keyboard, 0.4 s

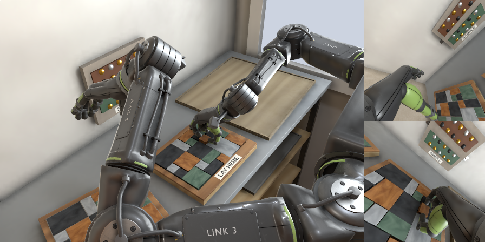R 37 672 737, -3 100 0, -77 -3 64, 14, tips 18 27 107, 18 66 108, 6 45 63, -10 43 56, -22 41 51. L -187 426 530, -29 94 -15, 79 15 -59, 96, tips 15 12 123, 21 -106 124, 4 -106 125, -13 -107 122, -28 -104 102. Base. Camera 701, -3 63 78, 100 5 0

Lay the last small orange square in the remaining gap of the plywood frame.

R> d1 r26 z18 thumb -2 -10 0 index -1 12 -1 middle 0 -2 7 ring 0 -1 4 little 0 -1 3
